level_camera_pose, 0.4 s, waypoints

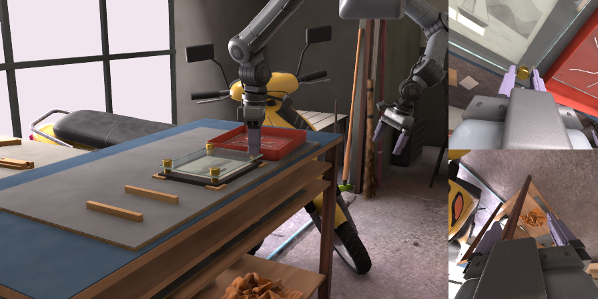R 577 428 1699, -28 95 11, 43 23 -87, 94. L 82 340 1312, 0 100 0, 18 0 98, 32. Base. Camera 1260, 0 25 97, 100 0 0
R644607675472595511543523413094 L520585578500600500518500598032 B500500500

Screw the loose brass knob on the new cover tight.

L520585578500600500458500591000
